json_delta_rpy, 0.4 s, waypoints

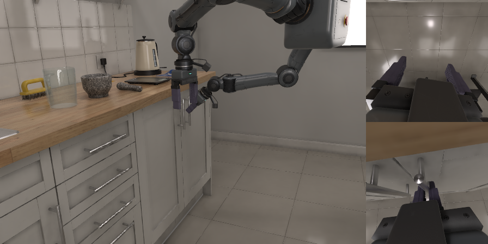R 642 -25 584, 68 16 -71, 23 -97 0, 13. L 326 443 751, 0 0 -100, 0 -100 0, 94. Base. Camera -344 1363 1004, 57 -77 -28, -81 -59 -4

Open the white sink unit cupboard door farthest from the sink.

{"right": {"position": {"x": -20.4, "y": -11.2, "z": -6.9}, "rotation": {"roll": -0.2, "pitch": 0.9, "yaw": 2.4}, "grip": 0.00}, "left": {"position": {"x": 3.6, "y": 1.2, "z": 1.8}, "rotation": {"roll": 0.1, "pitch": -0.2, "yaw": 0.0}}, "base": {"forward": 0.8, "left": 0.2, "turn_left": 0.1}}
